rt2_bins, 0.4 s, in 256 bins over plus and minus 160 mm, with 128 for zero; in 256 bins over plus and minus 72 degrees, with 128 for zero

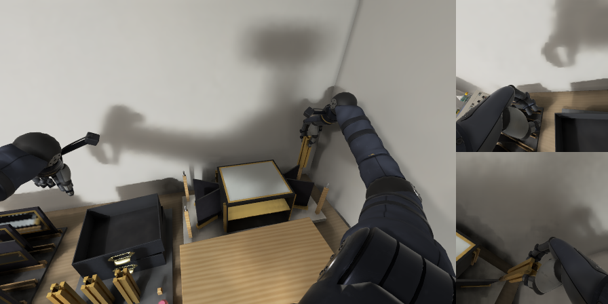R 410 -774 250, -1 1 -100, 86 -51 -1, 22, tips 16 27 124, 24 64 125, 7 64 125, -10 43 56, -22 42 51. L 732 -14 270, 5 2 -100, -99 -10 -6, 17, tips 15 -31 125, 24 -63 126, 6 -63 126, -10 -40 66, -22 -39 59. Base. Head -43 35. Camera 115 -60 689, 60 -56 -57, -68 -73 0

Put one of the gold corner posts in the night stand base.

0 128 127 73 128 128 128 236 128 128 128 128 128 128 128 128 128 128 128 128 128 128 128 128 128 128 128 128 128 210 128 128 128 128 128 128 128 128 128 128 128 128 128 128 128 128 128 128 128 128
